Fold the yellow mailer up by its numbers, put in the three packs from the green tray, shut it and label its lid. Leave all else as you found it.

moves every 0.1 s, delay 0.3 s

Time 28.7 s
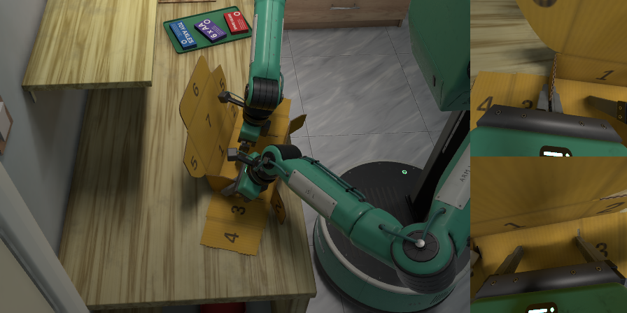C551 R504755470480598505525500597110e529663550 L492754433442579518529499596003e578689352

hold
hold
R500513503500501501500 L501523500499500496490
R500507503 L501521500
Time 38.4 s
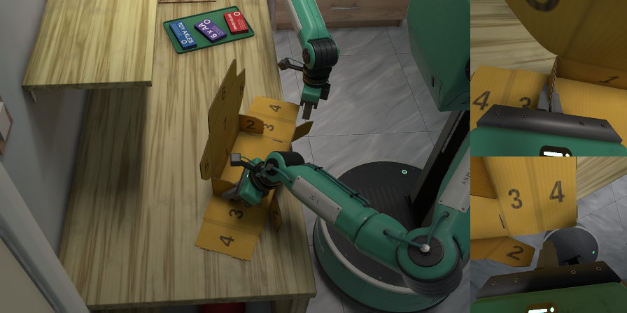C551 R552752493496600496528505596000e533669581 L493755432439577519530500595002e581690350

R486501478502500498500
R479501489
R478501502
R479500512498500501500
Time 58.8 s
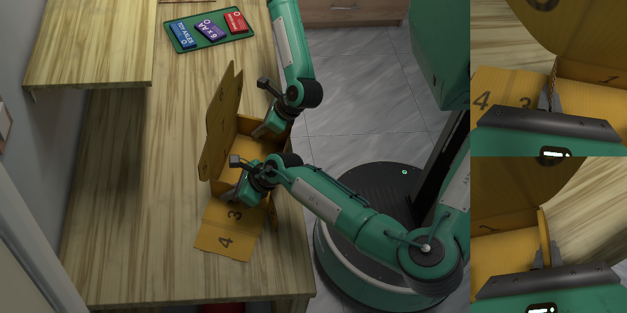C551 R512753482448584517532501595009e529666555 L492755430438576519529500596002e581690350

R499523505
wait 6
R499521505 L500508501499500496510
R499519505 L501504501498500493500
R499516505 L501500501497500490500
R499514505 L501497501497500489510
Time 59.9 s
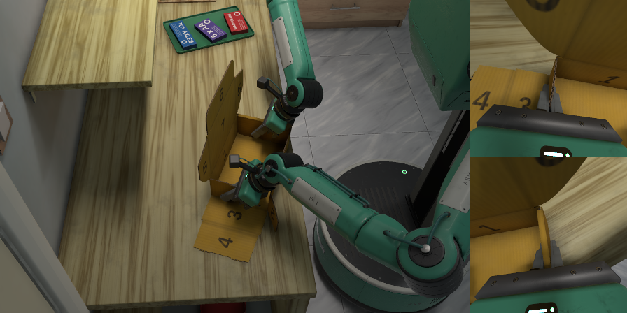C551 R512753482448584517532501595009e529666555 L492755430439577519529500596002e581690350

L505496503497500487500
L510496505498501485509
L513495507499502484500
L512494509501502485500e488489507
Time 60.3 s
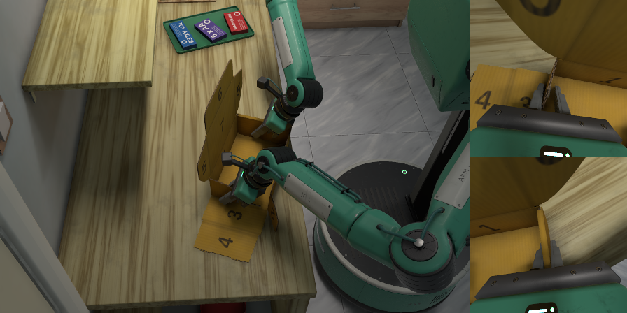C551 R512753482448584517532501595009e529665555 L492754430450585516529500596022e576686352

L510491515505502490500
L506488520509500497500
L501490524510499502500
L495495527508499504500
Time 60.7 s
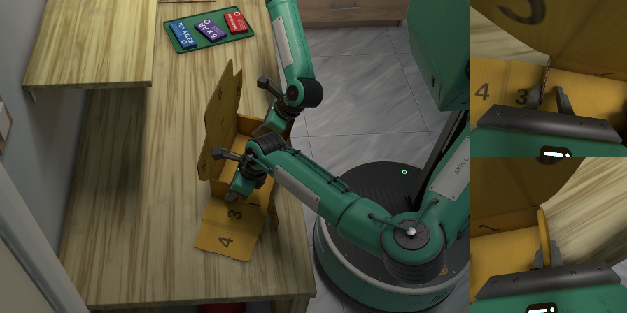C551 R512753482448584516532501595009e529665555 L497752433469594517531493595032e572682355

L488498528505500504500
L486500523502500503500
L495500507500500501500
L507500491499500498500
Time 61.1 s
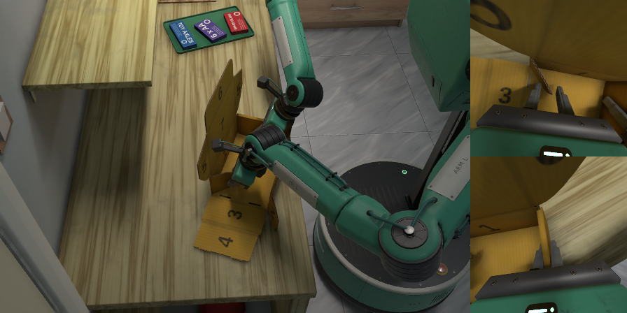C551 R512753482448584516532502595009e529665555 L497748443467590528531482594032e571684357

L512500481499501495500e510494489
L510501479499501494500e508492491
L504501478498501493500
L501501478497501493500
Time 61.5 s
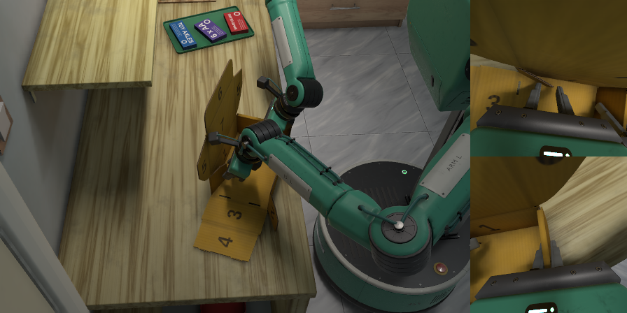C551 R512753482448584516532501595009e529665555 L496748445467590528531482593031e570685357

L498501482496501494500
L497501488495501497500
L496501491494501498500
L499501490494501498500
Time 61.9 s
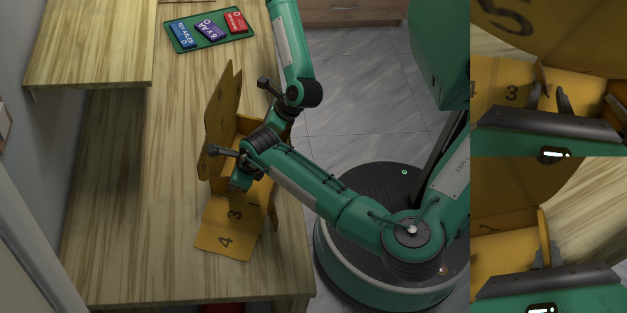C551 R512753482448584517532501595009e529665555 L498748436476593526531482593031e573681354

L515502486495501495500
L531504479496501492482
L524505467497501491500
L506505457497501492490e512493489
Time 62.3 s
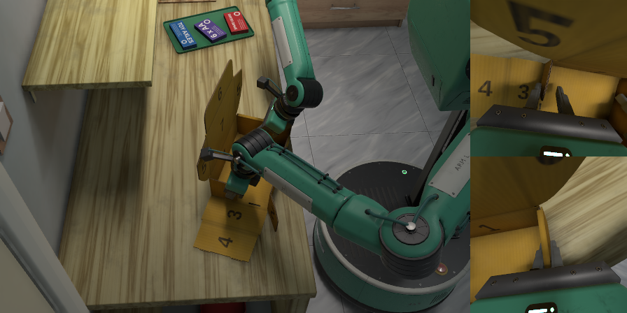C551 R512753482448584516532501595009e529665555 L498749430481596519532488594031e573680354

L499504455497500493500
L503504459497500494495
L514504463497501495500
L525503467497501496500
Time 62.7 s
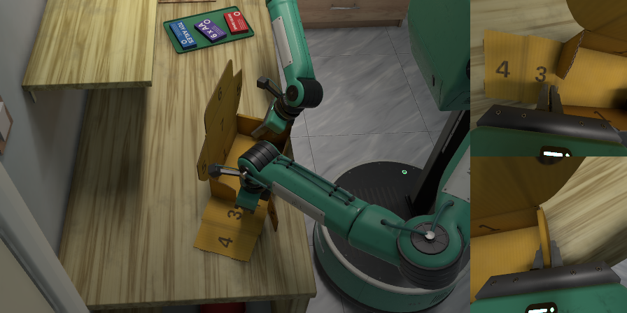C551 R512753482448584517532501595009e529665555 L505750415492599514532489594003e579677348

L532503473496500497500
L536503480496500498500
L538502491496500499500e524494487
L537502502497500500500e521493489
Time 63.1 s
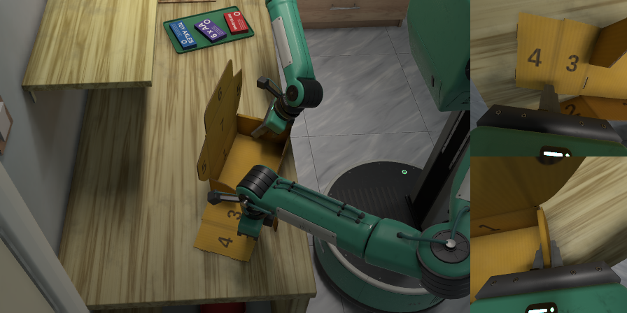C551 R512753482448584517532501595009e529665555 L510752401498599511532490594000e586676344

L533501513497500501500e513497494
L527501521497500500500
L517501526497500500500
L507501527
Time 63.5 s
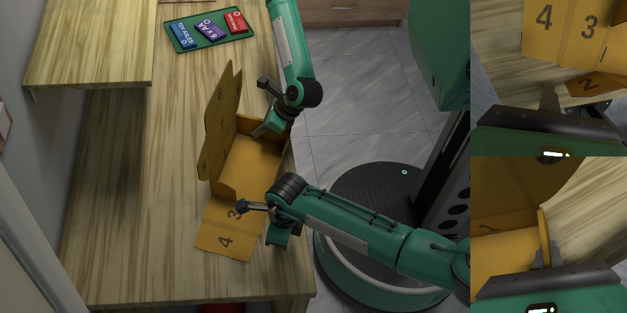C551 R512753482448584517532501595009e529665555 L528753397499600505531495595000e598674337

L495501524499500500500
L484500519
L477500510499500499500
L473500501500500498500
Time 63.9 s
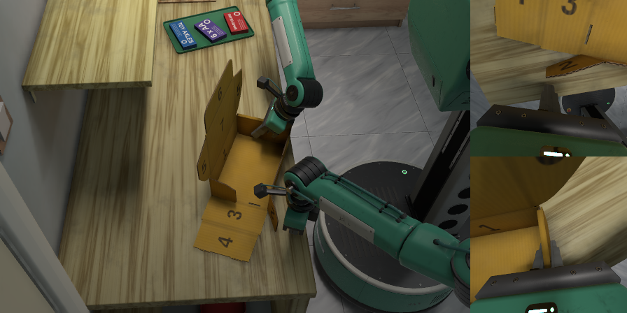C551 R512753482448584516532501595009e529665555 L534753405498600502531499595000e595675338

L469500497503500498500
L466500498507500497500
L467500505507500496500e479501514
L470500514506500495500e475504518
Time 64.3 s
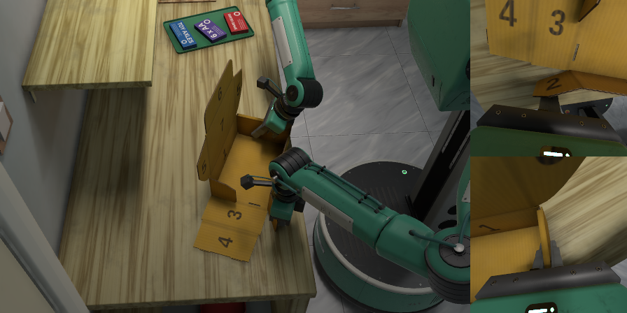C551 R512753482448584517532501595009e529665555 L524754410500600502531498595000e585677344

L475500523504500496500e473505521
L482501529502501496500
L491499533500501497500
L500499535500500497500
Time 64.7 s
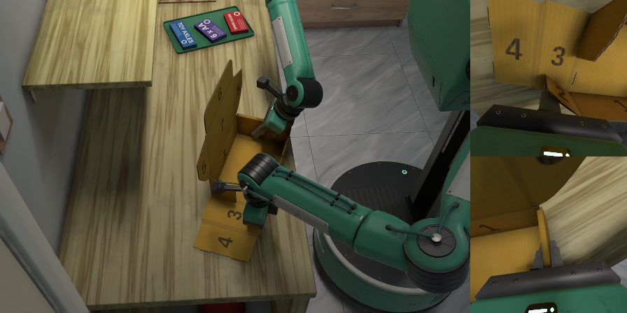C551 R512753482448584517532501595009e529665555 L512754412506599510531488594000e578678349

L510500532500500498500
L519500528
L526500522499500499500
L527500515e504500496
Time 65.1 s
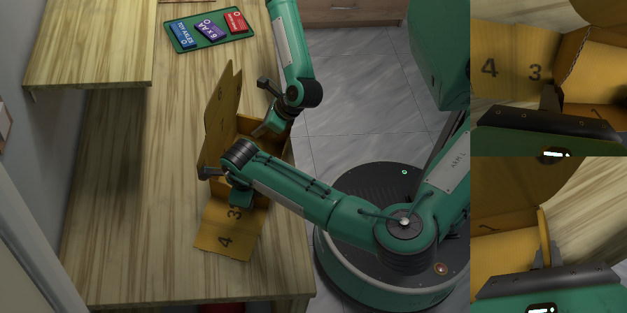C551 R512753482448584517532501595009e529665555 L508754426512599512531485594000e568681358

L510500505500500500500e502497497
L489500498501500501500
L479500492501500501500
L479500488
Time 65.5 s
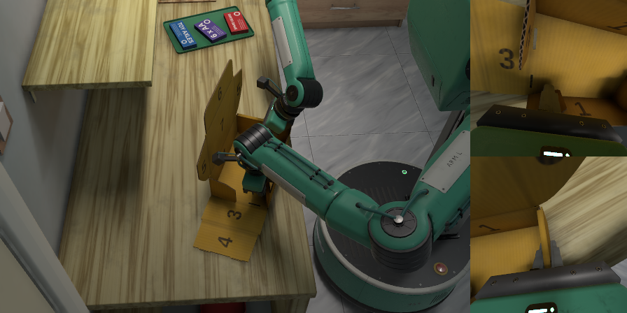C551 R512753482448584517532501595009e529665555 L518754434512599511531486594000e569681358

L482500483
L486500482
L491500484500500501500
L496500488500500502500
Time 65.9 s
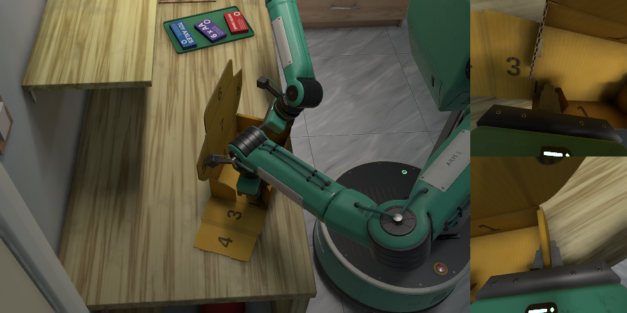C551 R512753482448584517532501595009e529665555 L510754430511599512531485594000e568681358

L498500489500499503500
L499499490
L499499494
hold
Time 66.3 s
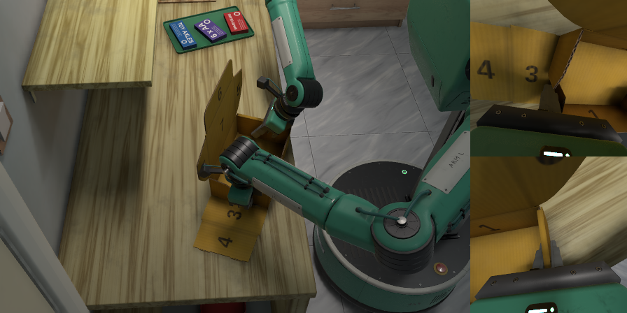C551 R512753482448584517532501595009e529665555 L507754423509599512531485594000e570680356

L500500501500500500500
L500500501
hold
hold
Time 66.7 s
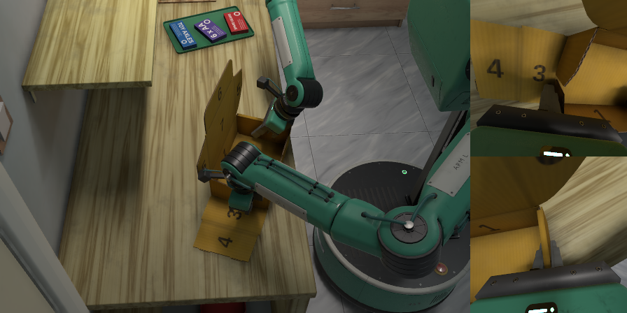C551 R512753482448584517532501595009e529665555 L507753421508599513531485594000e571680355

L489494482499500502512
L479488464497500504528e504489494
L474489457497499503500
L473495460498499502525
L471506462
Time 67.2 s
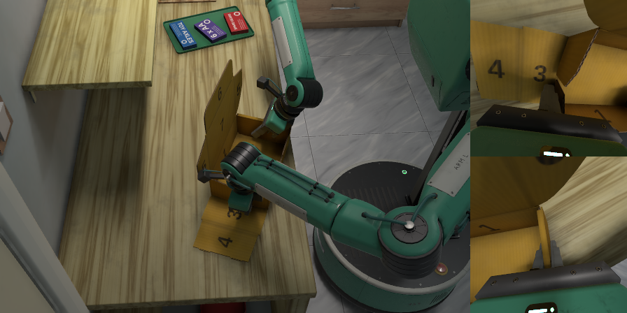C551 R512753482448584517532501595009e529665555 L504752416506599512531487594015e573678353

L471514466500500501500
L481515480
L493511494500500500500
L500508502
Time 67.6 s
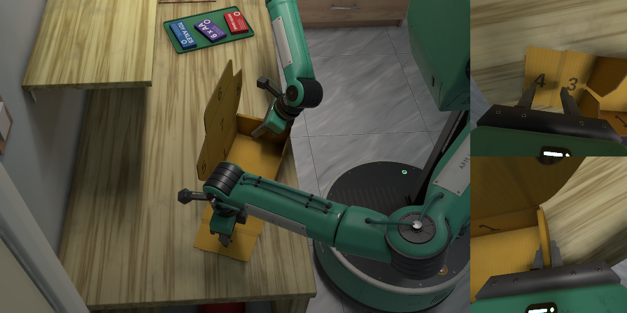C551 R512753482448584517532501595009e529665555 L492752399504599510531489595050e571679355

L501507504
L502505508
L504503514
L505493515
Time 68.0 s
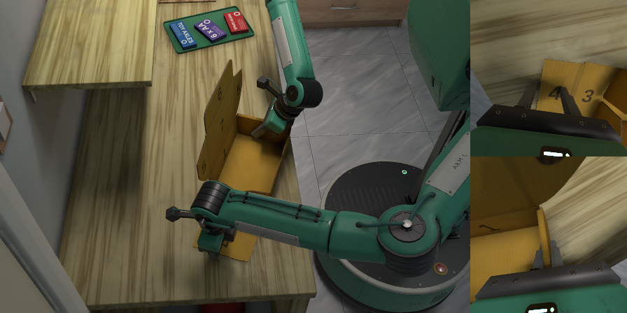C551 R512753482448584517532501595009e529665555 L489756396503599510531489595050e571680356

L504481513e500491498
L503473515e500488498
L505474520e499488499
L506478524e499491500
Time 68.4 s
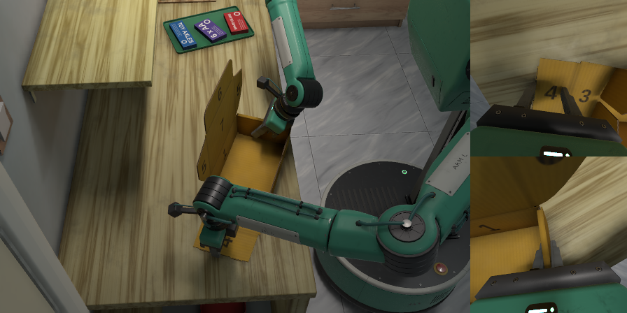C551 R512753482448584517532501595009e529665555 L490754398503600509530491595052e571678355

L507483527
L509489530
L510494532
L510501533
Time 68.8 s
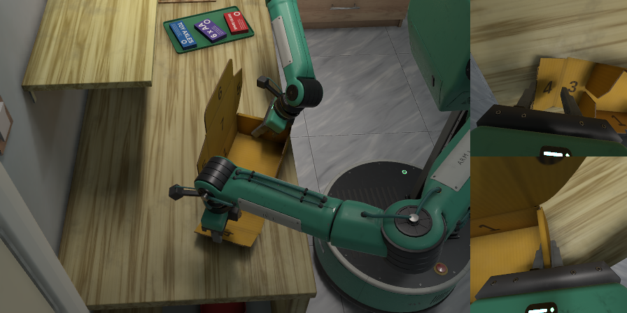C551 R512753483449584517532501595009e529665555 L491743404502600508530491595052e570673355

L508505529
L503507510
L496506489
L493507476
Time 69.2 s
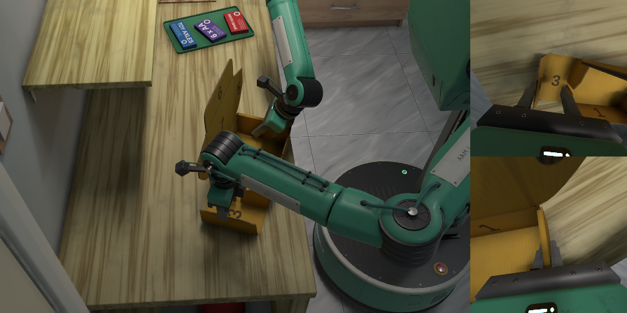C551 R512753483449584517532501595009e529665555 L494738414502600508530491595051e568673356

L493509475
L493510476
L493509478501500500481e504502497
L493499480501500501500e504496496
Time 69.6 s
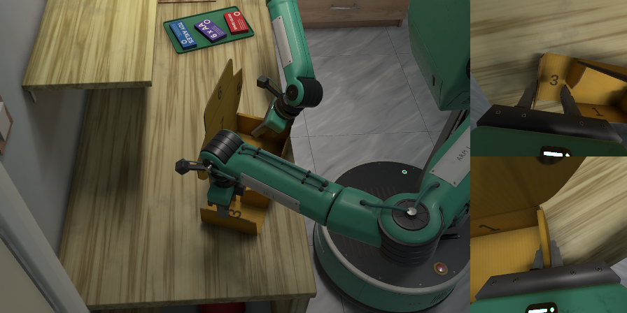C551 R512753483449584517532501595009e529665555 L493739410503600509531490595051e569674356

L492489482501500503467
L489492481501499506500
L485501479502499509490
L487511481502499508500
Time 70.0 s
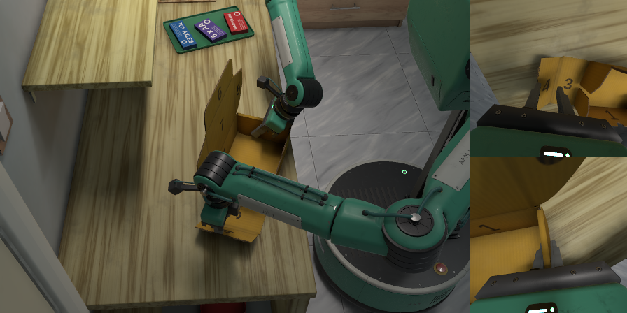C551 R512753483448584517532501595009e529665555 L490740401502599511531489594021e572673354

L490516486503499506500
L495527494504500502500
L499534499505500499500
L500526501
